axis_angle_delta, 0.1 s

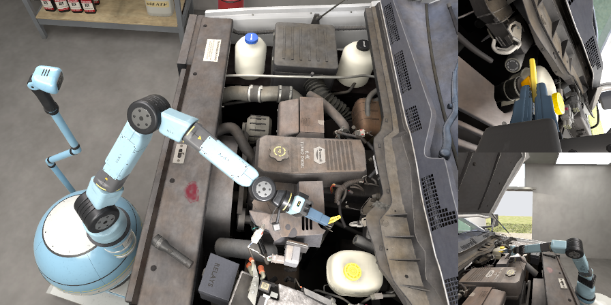R 995 106 1225, 96 -10 -25, 21 -29 93, 7. Camera 842 -426 2322, -16 53 -83, 96 29 0

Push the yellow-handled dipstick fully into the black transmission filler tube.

position: 0.0 0.1 0.1; rotation: -0.98 -0.22 0.00 0.5; gripper: 1.7
